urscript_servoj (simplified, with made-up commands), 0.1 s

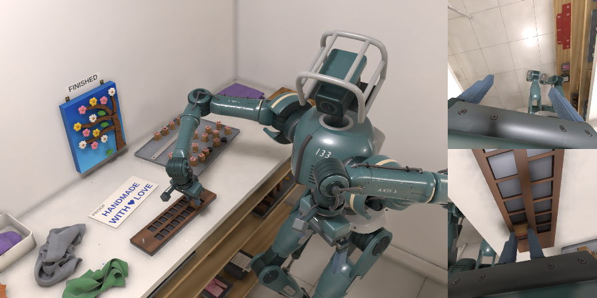R joints 95 46 -109 99 -80 92 26, 408 -255 847, -30 -15 -94, 43 -90 1, 21. L joints -9 129 32 98 132 -100 26, 369 348 1164, 0 0 -100, 0 -100 0, 110. Torso joints 332. Base. Camera 866 832 1927, -38 -71 -59, -88 48 -1
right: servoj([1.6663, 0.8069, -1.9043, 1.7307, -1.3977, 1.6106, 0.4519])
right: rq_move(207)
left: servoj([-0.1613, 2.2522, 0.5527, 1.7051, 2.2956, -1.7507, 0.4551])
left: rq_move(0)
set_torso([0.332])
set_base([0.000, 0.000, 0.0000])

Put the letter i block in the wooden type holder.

right: servoj([1.6585, 0.8041, -1.9053, 1.7246, -1.3988, 1.6048, 0.4518])
right: rq_move(226)
